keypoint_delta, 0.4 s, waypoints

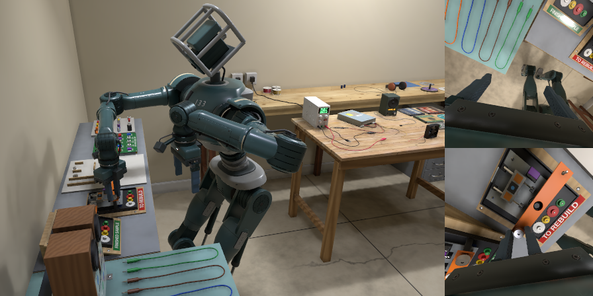R -387 680 1086, 0 100 0, 47 0 88, 25. L -105 523 923, 0 100 0, -49 0 87, 110. Base. Camera 755, 0 41 91, 100 0 0

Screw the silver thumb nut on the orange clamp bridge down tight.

R500500500507499513493499487 L500500500 B500500500
